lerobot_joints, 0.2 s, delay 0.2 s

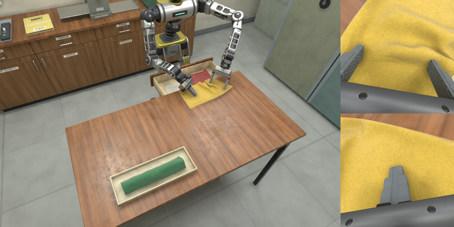R joints 23 8 -13 87 31 -60 157, 590 -109 817, 64 43 -64, 56 -83 0, 0. L joints 88 30 -120 77 -66 23 -26, 569 84 817, 32 -51 -79, -85 -53 0, 100. Torso joints 394. Base. Camera 1465 -711 1845, -59 28 -76, 42 91 1
{"right_j1.pos": 22.9, "right_j2.pos": 7.8, "right_j3.pos": -13.3, "right_j4.pos": 86.8, "right_j5.pos": 31.1, "right_j6.pos": -60.2, "right_j7.pos": 157.1, "right_grip.pos": 0, "left_j1.pos": 88.1, "left_j2.pos": 30.1, "left_j3.pos": -120.3, "left_j4.pos": 77.5, "left_j5.pos": -66.4, "left_j6.pos": 23.3, "left_j7.pos": -25.7, "left_grip.pos": 91, "t1.pos": 393.8, "forward.pos": 0.0, "left.pos": 0.0, "turn_left.pos": 0.0}

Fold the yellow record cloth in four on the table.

{"right_j1.pos": 25.2, "right_j2.pos": 7.0, "right_j3.pos": -13.3, "right_j4.pos": 83.2, "right_j5.pos": 31.1, "right_j6.pos": -59.3, "right_j7.pos": 156.4, "right_grip.pos": 0, "left_j1.pos": 88.3, "left_j2.pos": 30.7, "left_j3.pos": -120.2, "left_j4.pos": 80.4, "left_j5.pos": -78.0, "left_j6.pos": 22.2, "left_j7.pos": -10.9, "left_grip.pos": 91, "t1.pos": 391.7, "forward.pos": 0.0, "left.pos": 0.0, "turn_left.pos": 0.0}
